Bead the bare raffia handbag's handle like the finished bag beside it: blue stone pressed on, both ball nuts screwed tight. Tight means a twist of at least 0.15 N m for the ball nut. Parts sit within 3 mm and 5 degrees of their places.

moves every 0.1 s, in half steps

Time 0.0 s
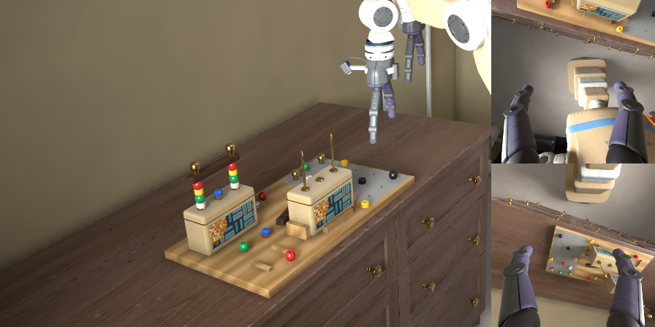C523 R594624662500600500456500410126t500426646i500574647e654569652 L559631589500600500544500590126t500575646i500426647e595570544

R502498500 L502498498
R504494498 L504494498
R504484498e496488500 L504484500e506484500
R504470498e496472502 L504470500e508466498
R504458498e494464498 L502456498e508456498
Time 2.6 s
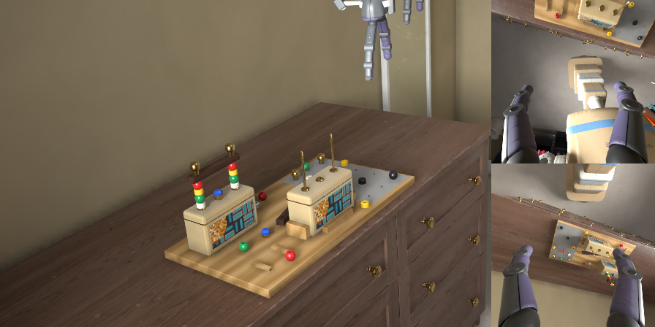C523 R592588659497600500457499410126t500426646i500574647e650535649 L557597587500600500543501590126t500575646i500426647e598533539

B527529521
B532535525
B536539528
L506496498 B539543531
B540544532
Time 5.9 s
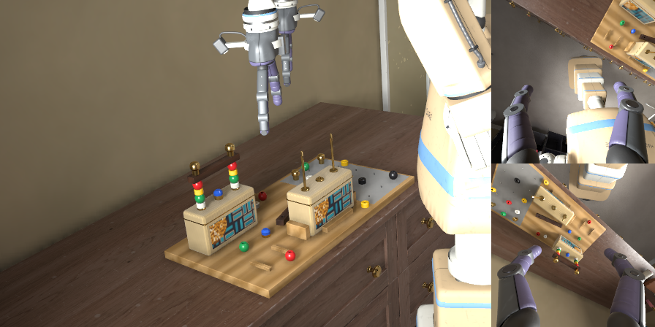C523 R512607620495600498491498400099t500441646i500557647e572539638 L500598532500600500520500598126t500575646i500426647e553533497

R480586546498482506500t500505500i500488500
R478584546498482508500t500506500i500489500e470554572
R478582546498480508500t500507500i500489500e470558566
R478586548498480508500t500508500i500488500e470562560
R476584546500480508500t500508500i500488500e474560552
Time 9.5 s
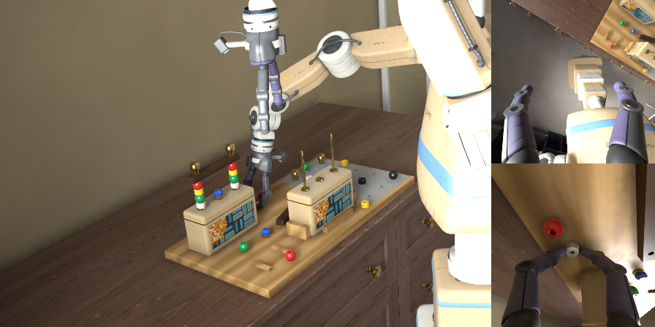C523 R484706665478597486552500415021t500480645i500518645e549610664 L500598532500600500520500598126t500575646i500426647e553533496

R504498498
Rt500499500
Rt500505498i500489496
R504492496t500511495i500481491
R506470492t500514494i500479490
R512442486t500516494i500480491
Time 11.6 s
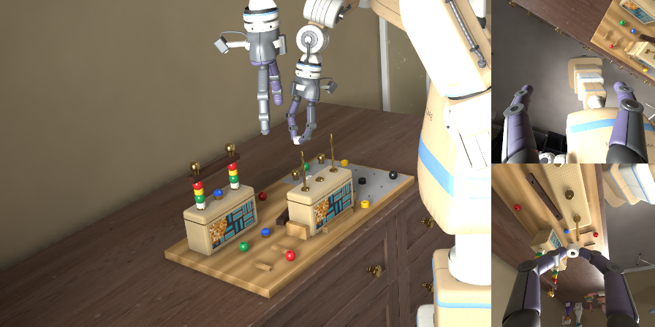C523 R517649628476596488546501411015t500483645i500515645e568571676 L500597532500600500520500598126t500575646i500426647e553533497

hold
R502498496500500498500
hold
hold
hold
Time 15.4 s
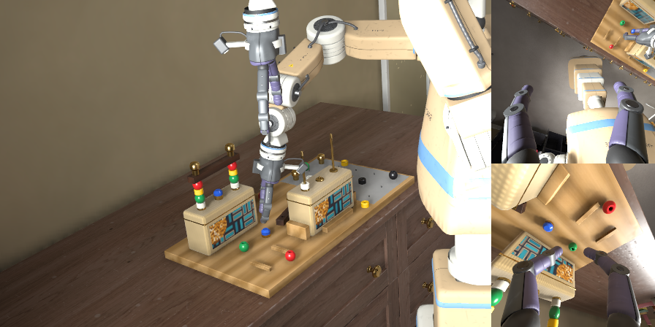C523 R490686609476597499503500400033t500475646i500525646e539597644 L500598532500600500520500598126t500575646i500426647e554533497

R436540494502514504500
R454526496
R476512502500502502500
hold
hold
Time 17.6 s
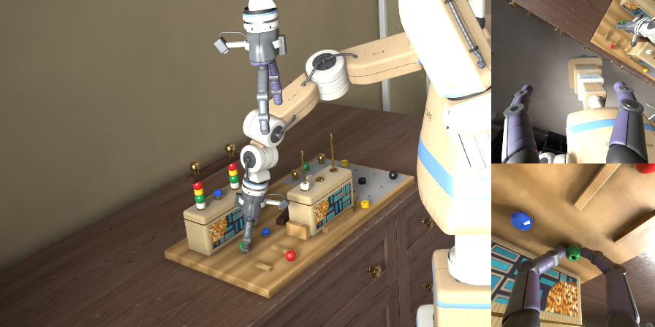C523 R476706609475597502493500400020t500481646i500518646e537612630 L500598532500600500520500598126t500575646i500426647e554533497

Rt500505497i500490496
R504494500t500512494i500481491
R510472502t500514494i500480490e498478512
R518446506t500515494i500480491e498458530
R532428514500498500500e502444550
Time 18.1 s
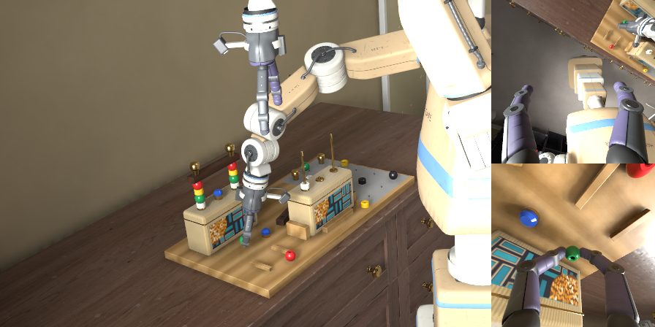C523 R477703609474597502493500400017t500482645i500515645e537607634 L500598532500600500520500598126t500575646i500426647e554533497

R544418518e510436560
R552414522
R554414522
R554414522
R554414522500498498500
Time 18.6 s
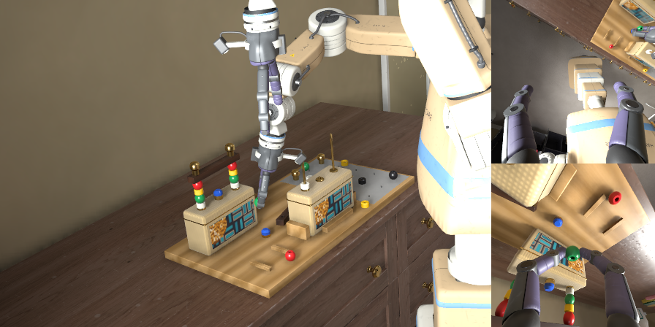C523 R490679615473596501494500400017t500482645i500515645e542590651 L500598532500600500520500598126t500575646i500426647e554533497

R552414522
R552412522e536434534
R552414522e540424524
R556414522e548420522
R564428522e552436528
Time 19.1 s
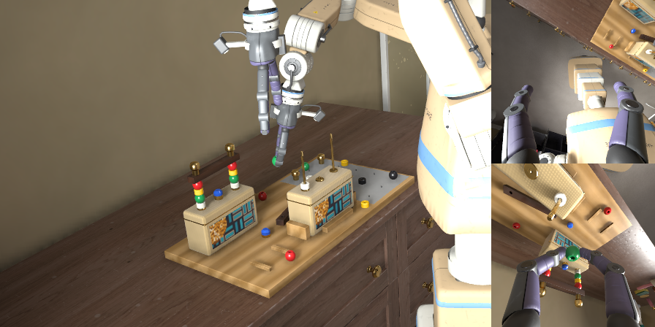C523 R504656622473596501495500400017t500482645i500515645e553572661 L500598532500600500520500598126t500575646i500426647e553533497

R570442526e556448532
R564466524500498498500e550464528
R550490518e534484520
R528500510
R510498502
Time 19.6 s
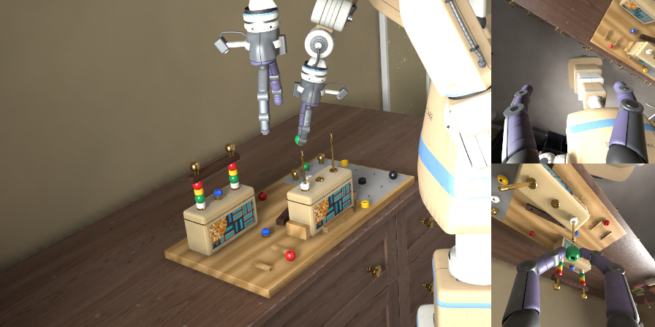C523 R518649628473596501496500400017t500482645i500515645e565564668 L500598532500600500520500598126t500575646i500426647e553533497

hold
hold
hold
hold
R502498496
R500498496
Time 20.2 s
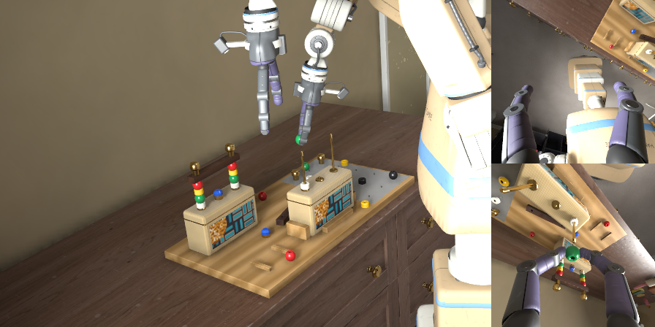C523 R518649628474597501496500400017t500482645i500515645e565564668 L500598532500600500520500598126t500575646i500426647e553533497

hold
hold
hold
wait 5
R504506496
R506516494
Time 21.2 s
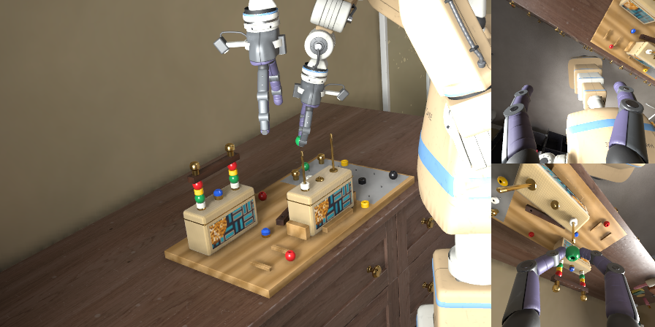C523 R518649627474597501496500400017t500482645i500515645e564564668 L500598532500600500520500598126t500575646i500426647e553533497

R504518496
R502514498
R502510498
R502512498
R502524498
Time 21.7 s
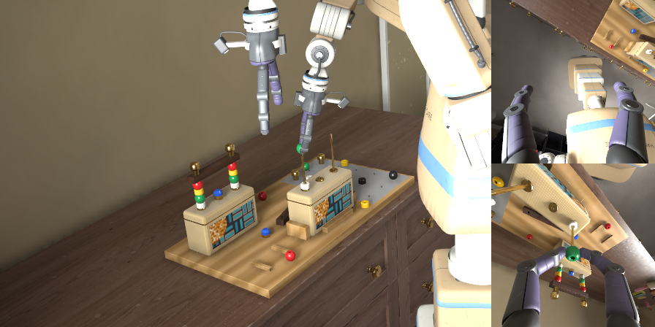C523 R518655627474597501496500400017t500482645i500515645e562567668 L500598532500600500520500598126t500575646i500426647e553533497

R504540498
R502558498
R502570498
R504564498
R504548498t500511496i500485494e482528494
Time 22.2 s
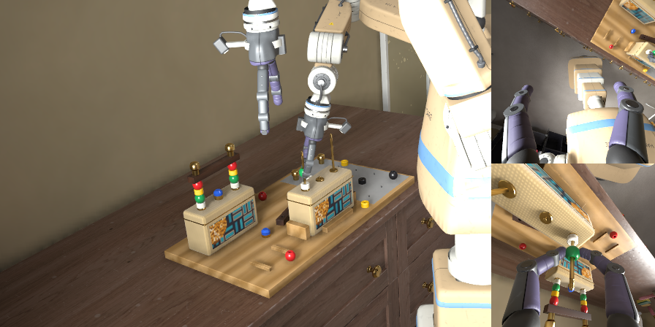C523 R518670627474597501496500400017t500482645i500515645e557577668 L500598532500600500520500598126t500575646i500426647e553533497

R504526498t500504499i500495499e490514494
R502508498t500499500i500501500
R502500498t500497500i500503500
hold
hold
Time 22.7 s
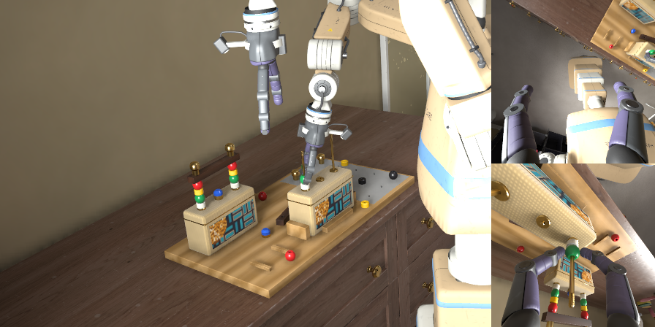C523 R518674627474597501496500400022t500479645i500518645e556579668 L500598532500600500520500598126t500575646i500426647e554533497

Ri500501500
R502494500t500499501i500503501
R508472502500502496500i500503501
R514446508500502492500t500497501i500504501
R526426518500502490500
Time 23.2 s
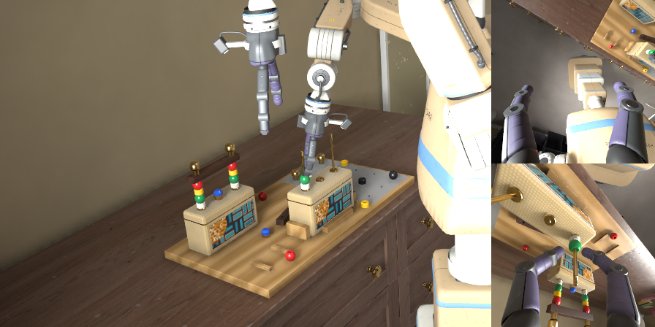C523 R520666629478597501495500400028t500477646i500522646e558575669 L500598532500600500520500598126t500575646i500426647e553533497

R536416528500504486500
R540416536498504482500i500502500
R544418542498504482500e556456518
R546428550500504482500e560452512
R550442556500504484500e560466516
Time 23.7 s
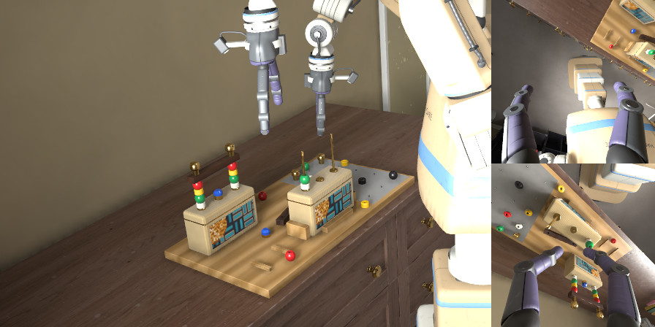C523 R531646641492600500491499400032t500476646i500524646e574563675 L500598532500600500520500598126t500575646i500426647e553533497

R554484556
R560530550
R556564534502500498500
R548580518
R540588504
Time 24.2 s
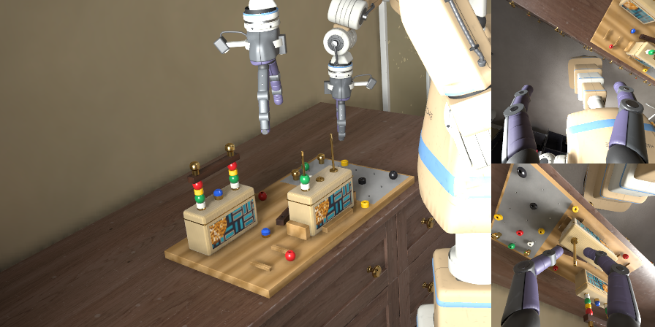C523 R545659651495600500491500400032t500476646i500524646e585571685 L500598533500600500520500598126t500575646i500426647e553533497

R540592498t500501500
R538592494t500505499i500493499
R534592492t500501500i500500501
R532590490i500500501e482572508
R528584488t500497500i500503500e488578510
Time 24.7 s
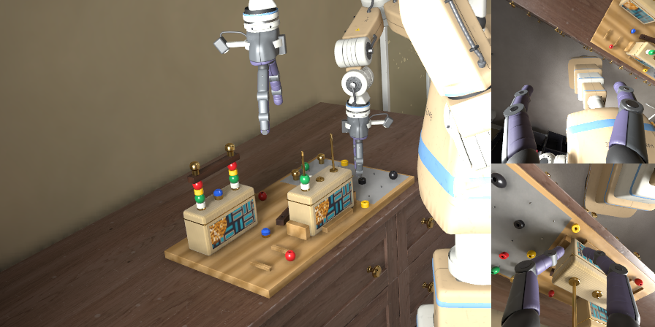C523 R554685650495600501491500400029t500477646i500523647e580587689 L500598532500600500520500598126t500575646i500426647e553533497

R524570488e492566506
R518550490i500501500e494546502
R510526494e500528502
hold
hold
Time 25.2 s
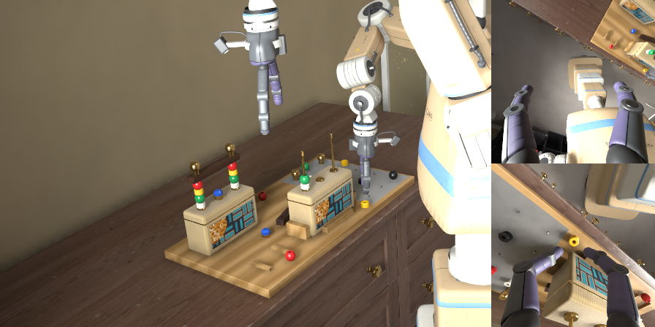C523 R557695649495600501491500400032t500476646i500524647e579598690 L500598532500600500520500598126t500575646i500426647e553533497

hold
hold
hold
R500498496
hold
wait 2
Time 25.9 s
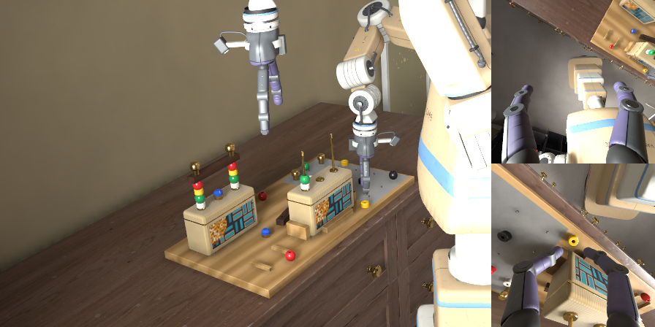C523 R557695649495600501491500400032t500476646i500524647e579598690 L500598532500600500520500598126t500575646i500426647e553533497

R500516498
R500538498
R500544498
R500538498t500505500i500494500e500536498
R502526496t500502500i500497499e502530498
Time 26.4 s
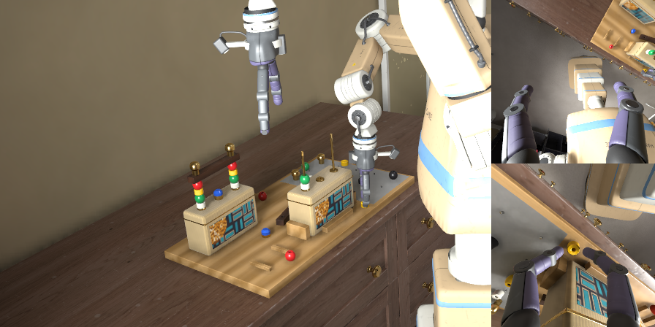C523 R556705649495600501491500400027t500478646i500522647e578605689 L500598533500600500520500598126t500575646i500426647e553533497

R504512496t500506499i500490497
R502504498t500504500i500495500
Ri500497501
Rt500499501i500501501
Rt500505498i500491496
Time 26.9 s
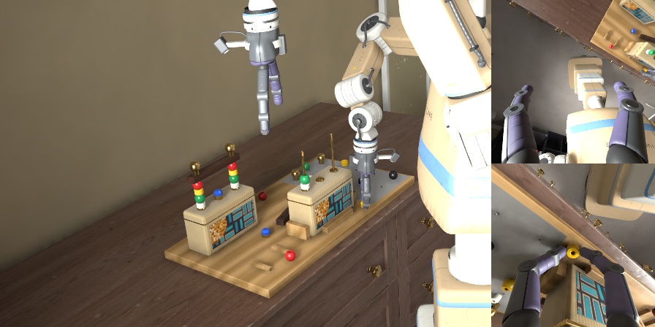C523 R556706649495600501491500400019t500481646i500517646e578607689 L500598532500600500520500598126t500575646i500426647e553533497

R502492496t500511495i500483492
R502468496t500517493i500477490
R500440492i500479491
R498414484
R494400474
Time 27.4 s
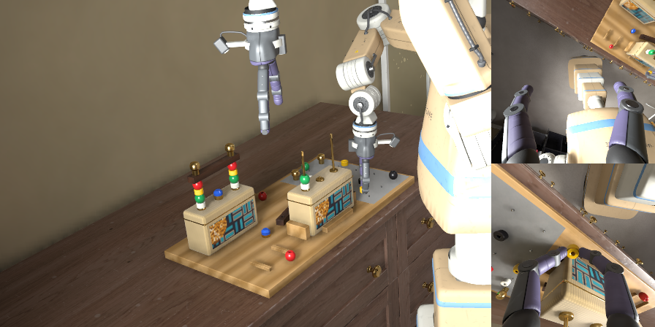C523 R556692646494600500491500400015t500484645i500515645e578601690 L500598533500600500520500598126t500575646i500426647e553533497

R486398464e468422482
R478404458e458412466
R468410454e460414460
R458414452500498498500e466416454
R448418456e474422452
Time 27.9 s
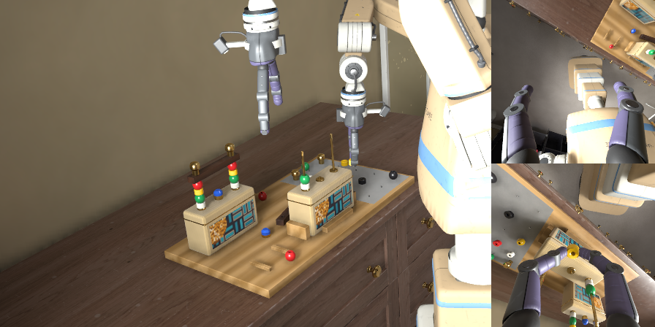C523 R547668635495600501491500400014t500484645i500515645e569578680 L500598532500600500520500598126t500575646i500426647e553533497

R438418462500496500500
R430424470
R424430476498496500500e484454456
R416440482498496500500e480454448
R412454486500496500500e470470446
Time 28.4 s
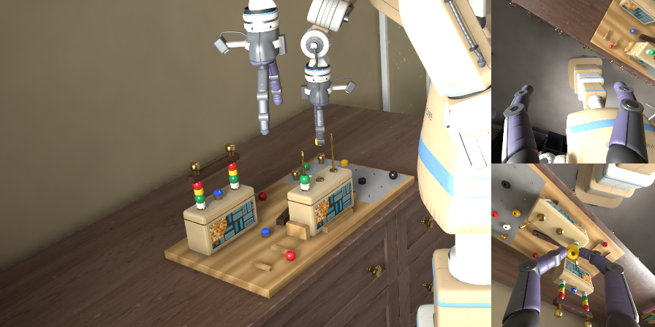C523 R526650628495600500495500400014t500484645i500515645e565563668 L500598532500600500520500598126t500575646i500426647e553533497

R426478490
R446496494
R474502498
hold
R502498498
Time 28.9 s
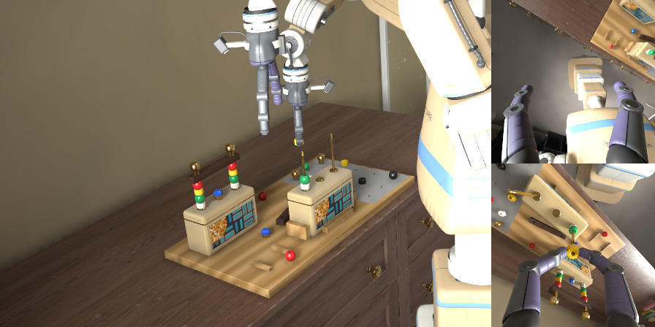C523 R516649627496600500495500400014t500484645i500515645e559563661 L500598532500600500520500598126t500575646i500426647e553533497

R502498498
hold
hold
hold
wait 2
R510506498
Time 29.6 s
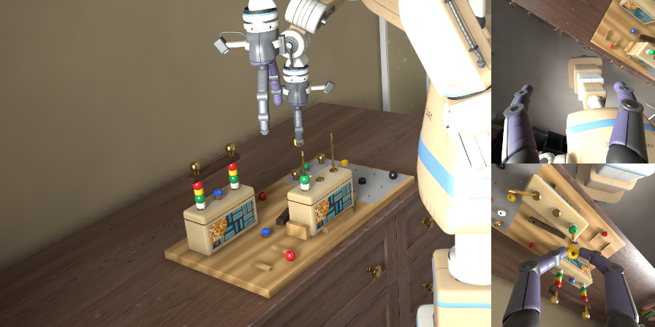C523 R516649627495600500495500400014t500484645i500515645e559563661 L500598532500600500520500598126t500575646i500426647e553533497

R514516496
R510516496
R506512498
R504512498
R502514498
